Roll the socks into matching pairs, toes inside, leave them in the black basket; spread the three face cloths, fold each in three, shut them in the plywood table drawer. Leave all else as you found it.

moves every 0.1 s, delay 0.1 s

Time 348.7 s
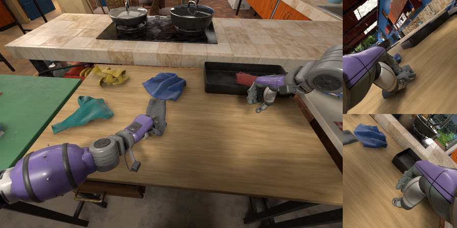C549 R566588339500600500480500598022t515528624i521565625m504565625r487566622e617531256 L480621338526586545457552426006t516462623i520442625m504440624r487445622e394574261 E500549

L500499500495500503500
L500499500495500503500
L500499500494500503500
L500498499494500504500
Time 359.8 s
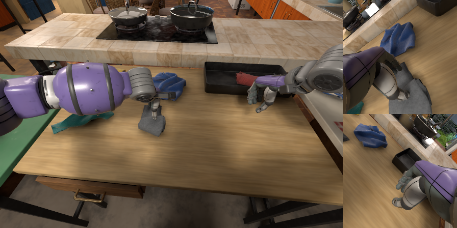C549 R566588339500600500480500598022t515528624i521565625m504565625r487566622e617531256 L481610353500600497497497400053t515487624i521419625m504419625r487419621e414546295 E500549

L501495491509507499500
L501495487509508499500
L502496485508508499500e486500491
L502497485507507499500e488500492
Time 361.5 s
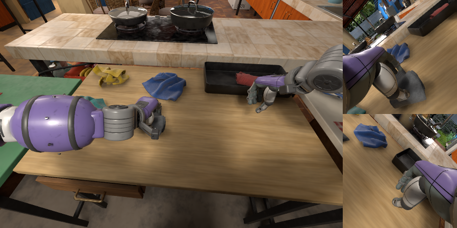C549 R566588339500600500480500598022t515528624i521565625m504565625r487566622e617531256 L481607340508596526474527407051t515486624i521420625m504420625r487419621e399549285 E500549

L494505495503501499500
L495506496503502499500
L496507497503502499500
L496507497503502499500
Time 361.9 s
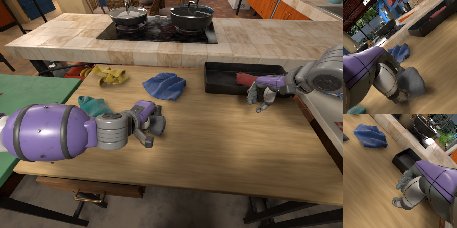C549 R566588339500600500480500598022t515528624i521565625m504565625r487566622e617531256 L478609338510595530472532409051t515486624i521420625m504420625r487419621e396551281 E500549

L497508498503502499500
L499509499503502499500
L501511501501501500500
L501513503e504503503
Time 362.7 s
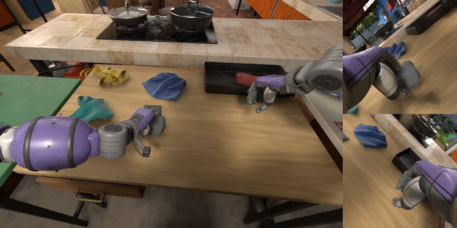C549 R566588339500600500480500598022t515528624i521565625m504565625r487566622e617531256 L478618339511594533469534411051t515486624i521420625m504420625r487419621e397556279 E500549

L501504502497500501500
L500504502496500501500
L500504501496500501500
L500503501497500501500r500501500
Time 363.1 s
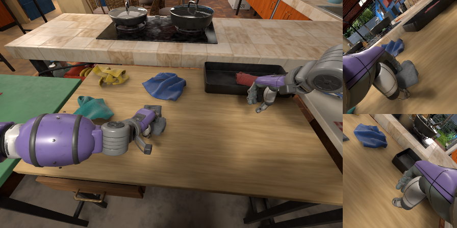C549 R566588339500600500480500598022t515528624i521565625m504565625r487566622e617531256 L478620339510596528469530410051t515486624i521420625m504420625r487419621e398555281 E500549

L500502501497500501500
L501502501497500501500
L501501501497500501500m500499500
L500501500497500501500
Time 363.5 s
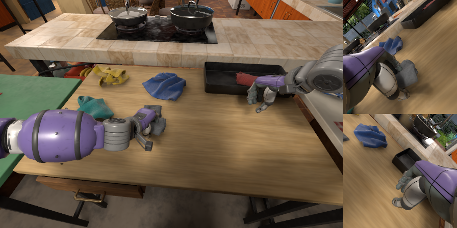C549 R566588339500600500480500598022t515528624i521565625m504565625r487566622e617531256 L478620340508597524468525409051t515486624i521420625m504421625r487419621e399554282 E500549

hold
Lm500500501
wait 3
Lr501500501
hold
L500501501501500500500t500495500i500506500m500506500r500506500
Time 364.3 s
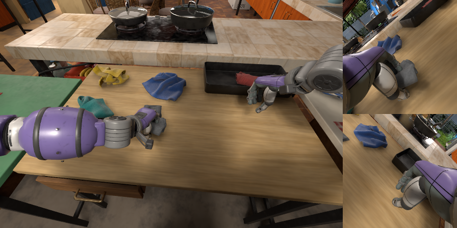C549 R566588339500600500480500598022t515528624i521565625m504565625r487566622e617531256 L478620340508597521468523408051t515486624i521420625m504420626r488419622e399553283 E500549

L500502502t500489500i500511500m500512500r500511500
L500502502502500499500t500488500i500512500m500513500r500512499
L501502502503500499500t500489500i500512500m500513500r500513500
L500502502503500499500t500490500i500508500m500506499r500506500
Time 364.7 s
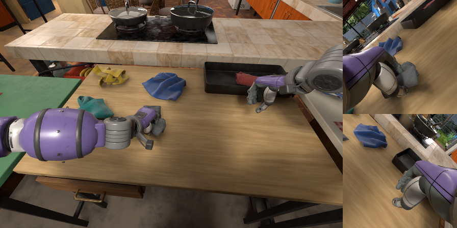C549 R566588339500600500480500598022t515528624i521565625m504565625r487566622e617531256 L478620341508597525468526409031t515476624i521430626m504431626r488430622e399554283 E500549

L500503502503500498500t500497500i500506500m500506499r500505500
L500503502504499498500t500496500i500505500r500504499
L500503501504499499500t500497499i500504499m500503499r500507499
L501503501505500498500t500490497i500507498m500504499r500506500
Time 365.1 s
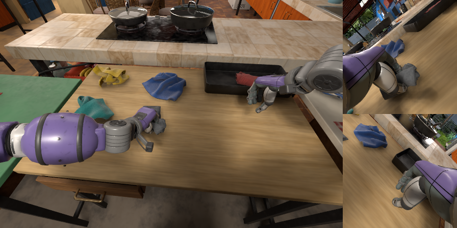C549 R566588339500600500480500598022t515528624i521565625m504565625r487566622e617531256 L479620342510595530469532410020t515471625i521436626m504436625r488437622e399556281 E500549

L500503502506500498500t501485496i499510497m500506499r500506500
L500503502507500498500m500505499r500504500
L500503502507500497500e500508495
L500503502509500496500i500508497m501504498r500503499
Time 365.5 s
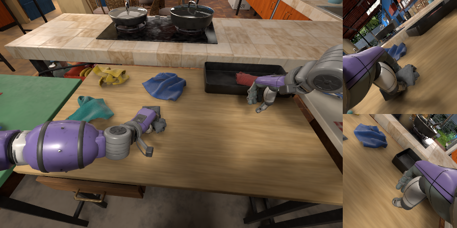C549 R566588339500600500480500598022t515528624i521565625m504565625r487566622e617531256 L479620343513591539470541414013t516466624i521438625m504439625r487441622e399560279 E500549

L500503502511500496500t501490497i500508498
L500503502509500497500t500492497i500507498m500503499
Lt500493498i500506498
Lt500494498i500506498
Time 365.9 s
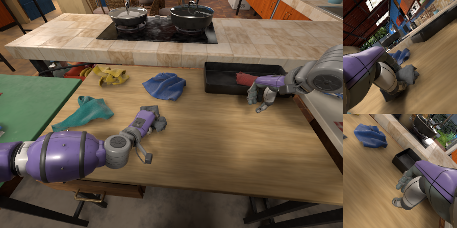C549 R566588339500600500480500598022t515528624i521565625m504565625r487566622e617531256 L479621344517585550472553420012t516466623i521438626m504439625r487442622e398565276 E500549

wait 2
Lt500493498
Lt500491498i499507498
L501501500
L501501500498500500500
L500501500497500501500t500492498
L500500499496500501500t500494498i500506498
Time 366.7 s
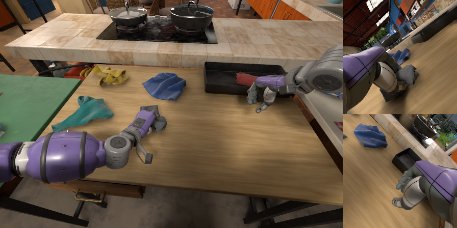C549 R566588339500600500480500598022t515528624i521565625m504565625r487566622e617531256 L479621344517585549472552420013t516466624i521438625m504439625r487442622e398565276 E500549

L501500499495500502500t500495499i500505499
L501500500495500502500t500496499m500502500
L500500499495500501500t500496499i500504499
L500499498495500501500t500497499r500503500
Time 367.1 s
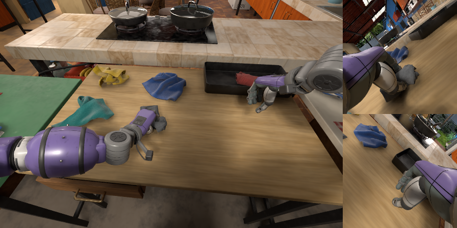C549 R566588339500600500480500598022t515528624i521565625m504565625r487566622e617531256 L480620343515589544471546416014t516467624i521438626m504439625r487442622e399562277 E500549

L500499498495500502500
L501499499494500502500t499498499i500503499
L501499499494500502500t499498500
L501499499494500502500
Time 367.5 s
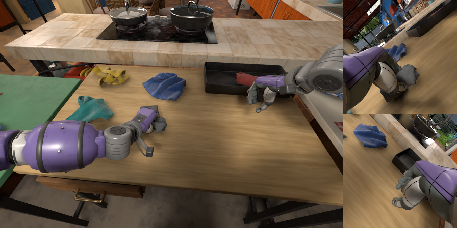C549 R566588339500600500480500598022t515528624i521565625m504565625r487566622e617531256 L480620342513592537470539413015t516469624i521439625m504439625r487443623e399559279 E500549

L500499498493500502500
L500498498493500502500e503488509
L500499498493500503500i500502500
L500498498493499503500
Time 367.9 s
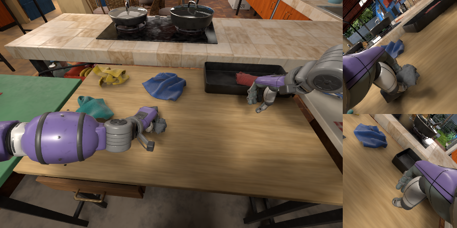C549 R566588339500600500480500598022t515528624i521565625m504565625r487566622e617531256 L480619341510596528469530410016t515470625i521439625m504440625r487444622e399555282 E500549

L501498498493499502500
L501498497493500502500
L501498497493500503500r500502499
L500498497493500503500
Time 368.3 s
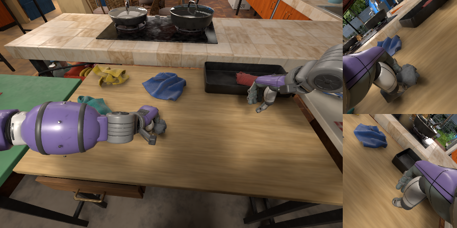C549 R566588339500600500480500598022t515528624i521565625m504565625r487566622e617531256 L480618340506598518469519407015t515470625i521439626m504440625r487444622e401551285 E500549

L500498497492500503500
L500497497492500502500
L501497497492500502500
L501497496492499503500
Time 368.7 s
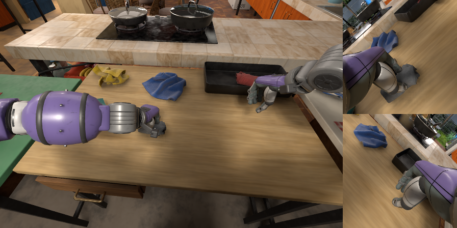C549 R566588339500600500480500598022t515528624i521565625m504565625r487566622e617531256 L480617338502600506468507405015t515470625i521439626m504440625r487445622e402547288 E500549

L501497495492499503500e506489507
L501497494492499502500e505489506
L501496493492499502500
L500497492492499503500
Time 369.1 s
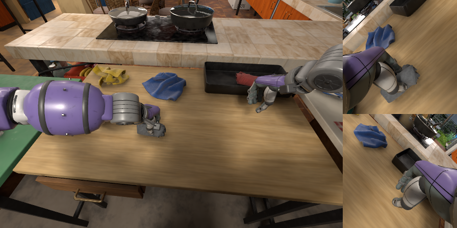C549 R566588339500600500480500598022t515528624i521565625m504565625r487566622e617531256 L480616335499600495469494405015t515470625i521439626m504440625r487445622e405543290 E500549

L500496493492499503500
L501496493491499503500
L501496493491499503500
L501497493492499502500
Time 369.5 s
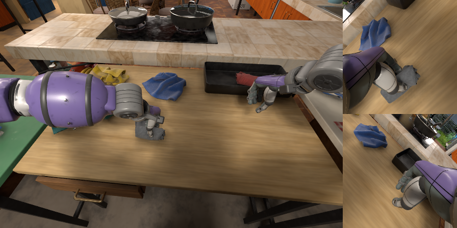C549 R566588339500600500480500598022t515528624i521565625m504565625r487566622e617531256 L480614331495598482471481406015t515470625i521439626m504440625r487445622e407541292 E500549

L500497494494499502500
L500498497497500501500
hold
hold
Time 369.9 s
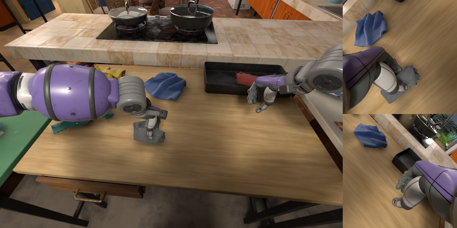C549 R566588339500600500480500598022t515528624i521565625m504565625r487566622e617531256 L480613329492596473473472408015t515470625i521439626m504440625r487445622e408539293 E500549

hold
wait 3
L500499498496499501500
L500498496493499502500
L501498497492499503500
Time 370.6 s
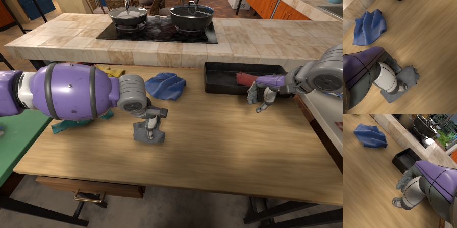C549 R566588339500600500480500598022t515528624i521565625m504565625r487566622e617531256 L480613328492595470474468409015t515470625i521439626m504440625r487445622e409539294 E500549

L501499498492499503500
L500499499492499503500
L500499500492498502500e509496505
L500500502492498502500
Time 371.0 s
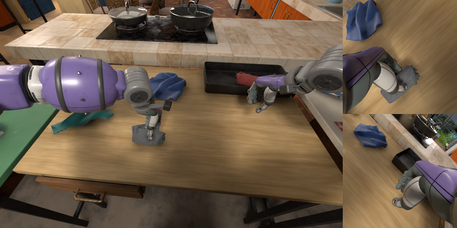C549 R566588339500600500480500598022t515528624i521565625m504565625r487566622e617531256 L480612327488590458477457413015t515470625i521439626m504440625r487445622e412538296 E500549

L500500503492498502500
L500500503493497501500
L500500504493497501500
L500500505493497502500
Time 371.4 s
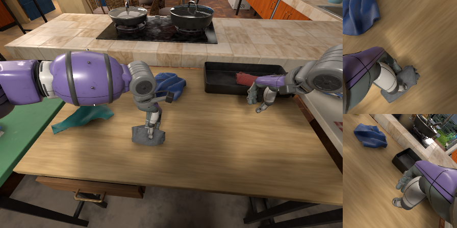C549 R566588339500600500480500598022t515528624i521565625m504565625r487566622e617531256 L480612327488584448481446418015t515470625i521439626m504440625r487445622e416538298 E500549

L500500505493497502500
L500501506493497501500
L500501506493498501500
L500500506493498502500
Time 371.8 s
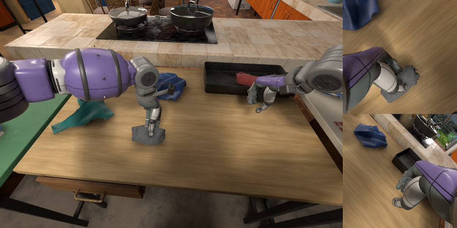C549 R566588339500600500480500598022t515528624i521565625m504565625r487566622e617531256 L480612330489578438486437424015t515470625i521440626m504440625r487445622e421539299 E500549

L500500506494497502500
L499501506494497502500
L500501506494498501500
L500500507495497501500
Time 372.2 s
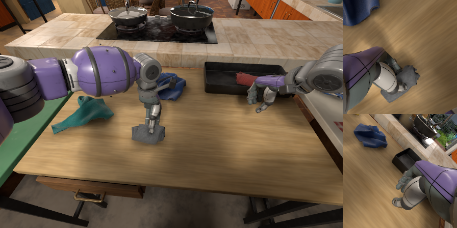C549 R566588339500600500480500598022t515528624i521565625m504565625r487566622e617531256 L480612332490571430490429430015t515470625i521440626m504440625r487445622e426541301 E500549

L500501507496495500500
L499502508497495500500
L499502509497495500500
L499502510498495501500
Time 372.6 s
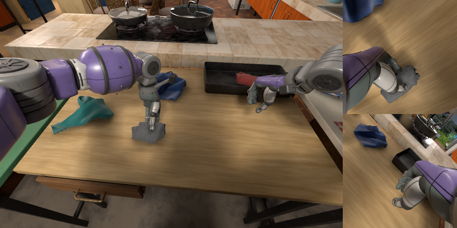C549 R566588339500600500480500598022t515528624i521565625m504565625r487566622e617531256 L480612335495566425495425434015t515470625i521440626m504440625r487445622e431542302 E500549

L499503510498495501500
L499504511498495500500
L499504511498496500500
L499505511498496500500
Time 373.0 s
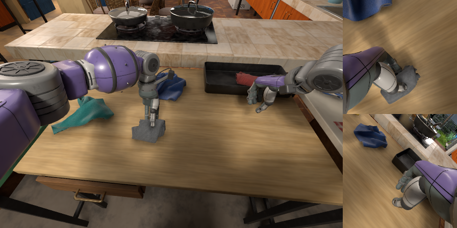C549 R566588339500600500480500598022t515528624i521565625m504565625r487566622e617531256 L480614340500564423500423436015t515470625i521440626m504440625r487445622e436544303 E500549

L500506511499496500500
L500507511499496500500
L499506509499497500500
L499504505
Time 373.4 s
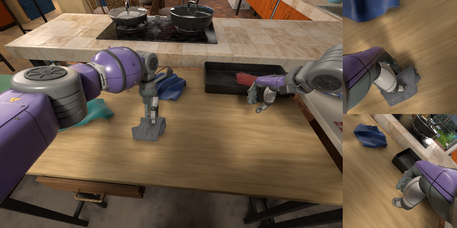C549 R566588339501600500480500598022t515528624i521565625m504565625r487566622e617531256 L480616344505562421504421439015t515470625i521440626m504440625r487445622e444547303 E500549

hold
hold
hold
L500499499499500500500t500499500i500499500m500499501r500498500
L500499498t500507500i500491501m500490501r500489501
